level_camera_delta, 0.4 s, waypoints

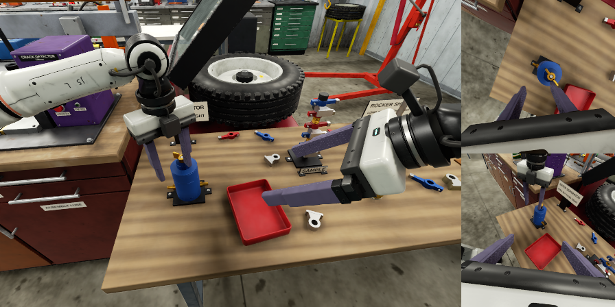R 102 272 259, -61 69 38, 53 0 85, 128. L -139 364 361, -1 100 0, 75 0 66, 64. Base. Head 15 41. Camera 526, 0 66 75, 100 0 0

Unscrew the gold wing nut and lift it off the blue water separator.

R500500500500500501500 L476499542500485499501 B500500500 E499500
